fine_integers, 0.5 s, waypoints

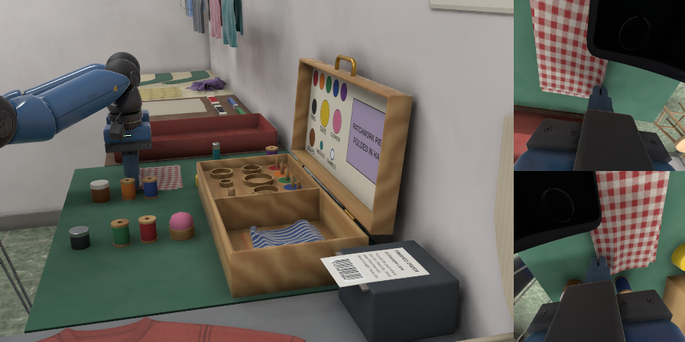R 400 151 780, 0 0 -100, 100 0 0, 2. L 399 278 780, 0 0 -100, -100 0 0, 2. Base. Camera 453 -1056 1177, 17 94 -31, 98 -19 -3
40040,15117,77956,22240,22178,91,219,39922,27811,77999,22199,-22218,45,186,0,0,0

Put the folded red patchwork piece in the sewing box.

40524,15097,81420,21840,21786,879,0,40375,27819,81470,22585,-22608,933,0,2,0,0
